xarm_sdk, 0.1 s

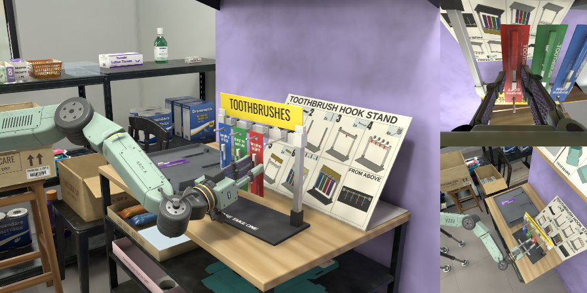R 880 -430 987, 96 22 19, -23 97 0, 30. Base. Camera 304 -1253 1350, 49 82 -29, 86 -51 0
arm.set_servo_cartesian([879.6, -429.8, 987.2, 1.0, 78.8, 14.0])
arm.set_gripper_position(210)
base.move(0.0, 0.0, 0.0)

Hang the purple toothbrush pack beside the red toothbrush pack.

arm.set_servo_cartesian([867.3, -432.9, 985.2, 0.9, 78.8, 13.9])
base.move(0.1, 0.0, 0.0)
